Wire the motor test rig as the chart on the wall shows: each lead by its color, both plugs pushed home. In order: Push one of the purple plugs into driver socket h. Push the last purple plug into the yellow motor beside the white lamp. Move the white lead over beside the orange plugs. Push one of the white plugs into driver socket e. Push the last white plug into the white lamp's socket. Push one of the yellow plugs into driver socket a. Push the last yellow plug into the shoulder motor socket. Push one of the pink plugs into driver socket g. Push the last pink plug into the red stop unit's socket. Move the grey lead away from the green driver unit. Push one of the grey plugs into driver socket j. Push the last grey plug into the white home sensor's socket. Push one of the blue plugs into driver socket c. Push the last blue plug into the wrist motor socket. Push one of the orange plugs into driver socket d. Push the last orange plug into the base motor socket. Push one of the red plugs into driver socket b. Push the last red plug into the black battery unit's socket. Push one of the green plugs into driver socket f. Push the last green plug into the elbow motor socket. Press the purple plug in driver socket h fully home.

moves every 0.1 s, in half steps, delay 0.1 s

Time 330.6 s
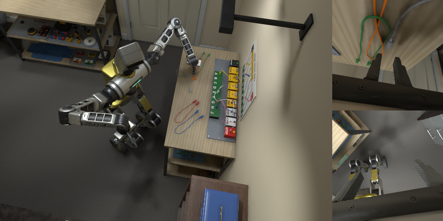C560 R454829390500600500436500423110e384785403 L566897587514581557403500524026e522811602

L500552503511502498500
L499538501
L500520500
hold
L500506500
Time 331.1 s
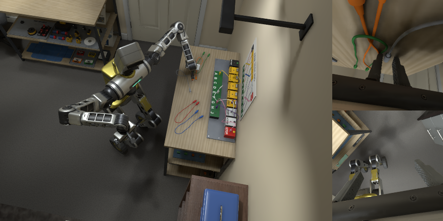C560 R454829390500600500436500423110e384785403 L566907588516576563403500525022e528818600

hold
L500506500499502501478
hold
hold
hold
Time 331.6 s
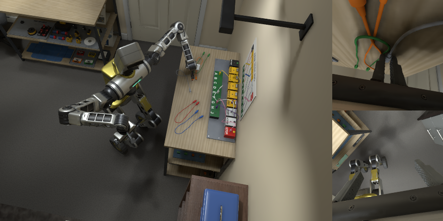C560 R454829390500600500436500423110e384785403 L567907588517576562403501526011e528818600

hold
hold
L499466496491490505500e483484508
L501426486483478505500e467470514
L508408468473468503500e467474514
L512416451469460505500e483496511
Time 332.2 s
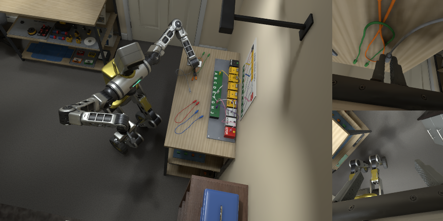C560 R454829390500600500436500423110e384785403 L567897586509582557401501515012e524815602

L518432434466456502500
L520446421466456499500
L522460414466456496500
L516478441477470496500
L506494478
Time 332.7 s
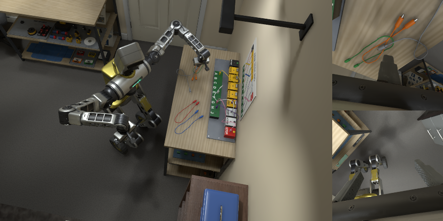C560 R454829390500600500436500423110e384785403 L572882567493595530403500476000e525818602

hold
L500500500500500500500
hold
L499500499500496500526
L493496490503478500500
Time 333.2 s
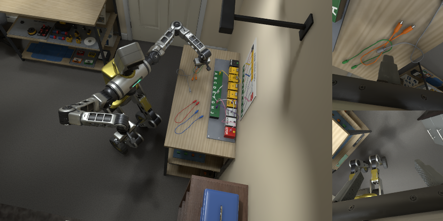C560 R454829390500600500436500423110e384785403 L572882566493596528403500474000e526820601

L488492481506458503500
L487492477507446504500
L487492474507444504500
L485494473507444504500
L485498473505444506500
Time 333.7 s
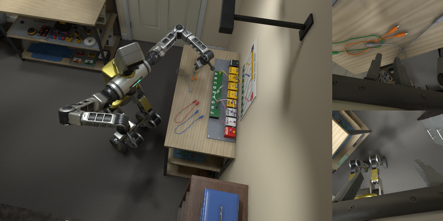C560 R454829390500600500436500423110e384785403 L569880561480594527419500441026e531824598

L485500473504444504500
L487502474504446504500
L485504473504446507500
L487506471504444507500
L487506471501444507500
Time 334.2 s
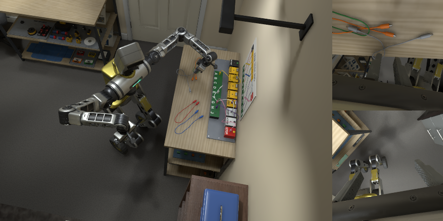C560 R454829390500600500436500423110e384785403 L565880553462591515463500407026e535828595

L487506474501444507500
L487508474501444507500
L488510473501446507500
L490508471498446507500
L490508474498444507500
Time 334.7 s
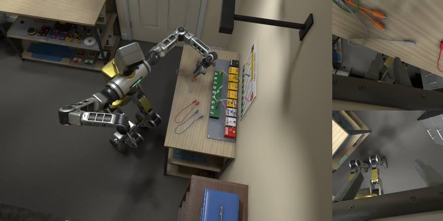C560 R454829390500600500436500423110e384785403 L562882545454588494513500401026e534828596

L490508474498444507500
L490508474497444506500
L490510474494446505500
L490510474494446505500e472476517
L492510474494444505500
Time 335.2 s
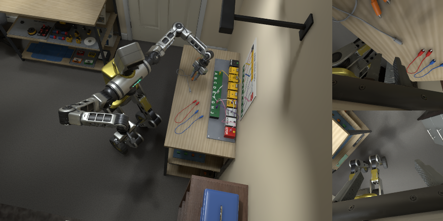C560 R454829390500600500436500423110e384785403 L559885538458585468560500420026e529821600

L492508474494444505500
L491510476494446505500
L492512477494446503500
L495516480494446503500
L495518483493444501500
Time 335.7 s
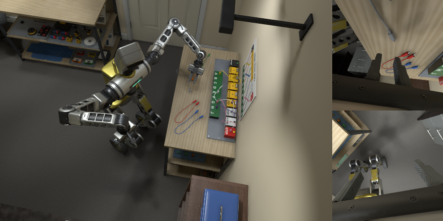C560 R454829390500600500436500423110e384785403 L557888532477582447592500461026e521814603

L496522487493444501500
L499526490493446501500
L500534492492448500500
L500540494493454498500
L501528499496472498500
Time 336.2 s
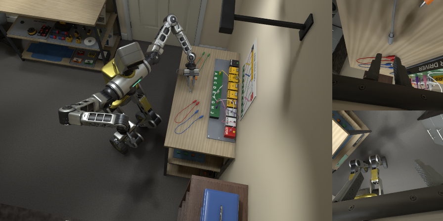C560 R454829390500600500436500423110e384785403 L557895529506577437600500509026e515808605

hold
hold
L500498500500500500500
L500504500
L500524497
L500546494500502500500
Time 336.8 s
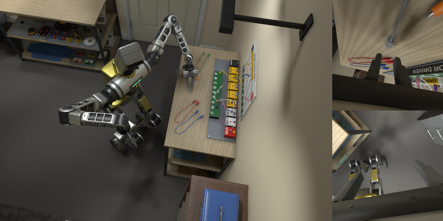C560 R454829390500600500436500423110e384785403 L557898529511576437598500518026e516808604

L502548496
L501538499
L500520500
hold
hold
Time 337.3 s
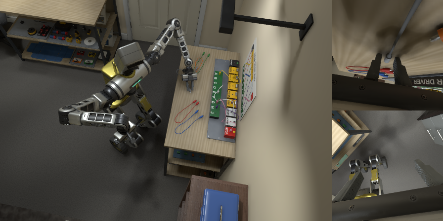C560 R454829390500600500436500423110e384785403 L557908528511576436599500517026e521814604

hold
L500500500500500500474
hold
hold
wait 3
L497470497504506502500e490480501
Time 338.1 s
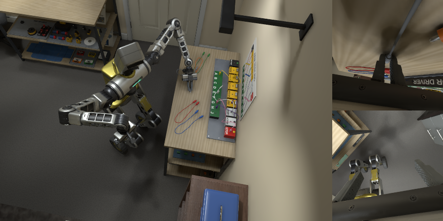C560 R454829390500600500436500423110e384785403 L557908528511576436599500517011e521814604

L492436491508512500500
L480418475514524501500
L466418458517534501500
L455432440520538501500e518472478
L446448430521536499500e536498474
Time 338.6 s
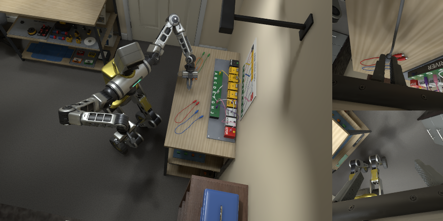C560 R454829390500600500436500423110e384785403 L552890521499583445600500497011e519804601

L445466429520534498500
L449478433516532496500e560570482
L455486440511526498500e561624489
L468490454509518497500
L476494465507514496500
